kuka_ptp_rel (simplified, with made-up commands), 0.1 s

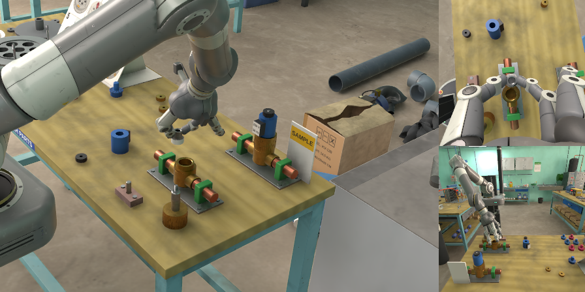R joints 36 51 48 104 -21 35 13, 635 142 151, 12 49 -86, 97 -25 0, 15, tips 0 -21 176, 30 106 172, 0 18 178, -30 106 172. Torso joints 874. Camera -273 -842 932, 62 58 -52, 71 -70 7

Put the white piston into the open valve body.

PTP_REL {A1 0.56, A2 0.24, A3 -0.01, A4 0.13, A5 -0.09, A6 -0.03, A7 -0.50}
GRIP(1.0)
